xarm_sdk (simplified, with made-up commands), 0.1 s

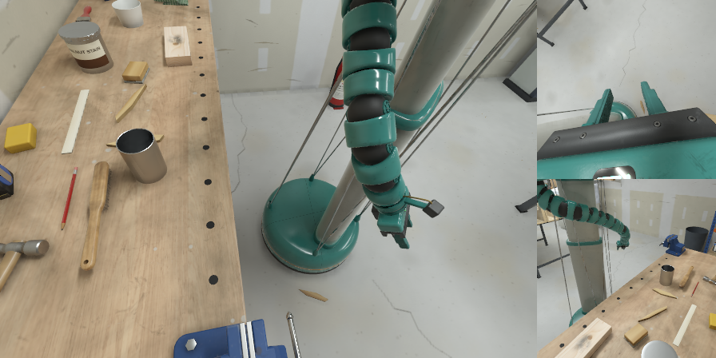R -276 305 849, -60 -16 -78, -18 98 -6, 50. Camera -118 726 1406, 30 -51 -80, -82 -56 6
arm.set_servo_cartesian([-275.8, 304.6, 849.2, -175.7, -38.3, -172.3])
arm.set_gripper_position(383)

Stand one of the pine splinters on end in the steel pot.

arm.set_servo_cartesian([-261.4, 297.8, 845.8, -176.9, -35.6, -170.0])
